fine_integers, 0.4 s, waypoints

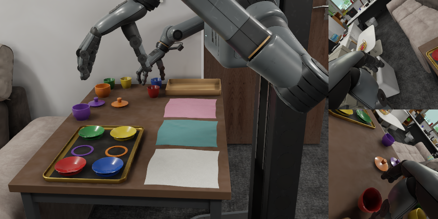R 306 -424 84, 4 -6 -100, 91 40 1, 90, tips 17 -5 124, 28 99 126, 6 103 124, -13 40 67. L 415 442 389, 0 0 -100, -100 0 0, 96, tips 17 13 122, 29 -106 123, 6 -107 125, -18 -107 121. Base. Camera 377 1150 584, -7 -92 -38, -99 9 -4
30650,-42388,8401,16781,25739,-473,8969,1721,-548,12360,2830,9866,12585,560,10276,12425,-1309,4012,6679,41538,44225,38892,22214,-22212,5,9600,1688,1270,12194,2906,-10602,12347,560,-10694,12458,-1799,-10700,12100,0,0,0

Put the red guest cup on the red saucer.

30428,-42471,5815,16784,25731,-470,7750,1721,-48,12360,2775,9464,12521,560,9335,12423,-1301,4012,6667,41538,44222,38870,22214,-22216,3,9600,1688,1270,12194,2906,-10602,12347,560,-10694,12458,-1799,-10700,12100,-2,-2,-3
